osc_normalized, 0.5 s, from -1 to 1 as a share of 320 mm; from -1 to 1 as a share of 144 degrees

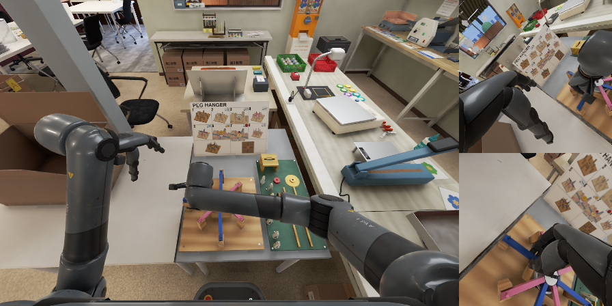R 456 109 117, -30 -2 -95, 95 8 -30, 8, tips 17 35 123, 25 59 125, 6 58 124, -13 42 57. L 459 254 342, -1 1 -100, -94 34 1, 96, tips 17 13 122, 29 -106 123, 6 -107 125, -18 -107 121. Base. Head 0 49. Camera 128 0 759, 66 0 -75, 0 -100 0

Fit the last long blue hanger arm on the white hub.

[-0.004, 0.002, -0.039, 0.000, -0.006, -0.006, 1.00, 0.000, 0.000, 0.000, 0.000, 0.000, 0.000, 0.000, 0.000, 0.000, 0.000, 0.000, 0.000, 0.000, 0.000, 0.000, 0.000, 0.000, 0.000, -1.00, 0.000, 0.000, 0.000, 0.000, 0.000, 0.000, 0.000, 0.000, 0.000, 0.000, 0.000, 0.000, 0.000, 0.000, 0.000, 0.000, 0.000]
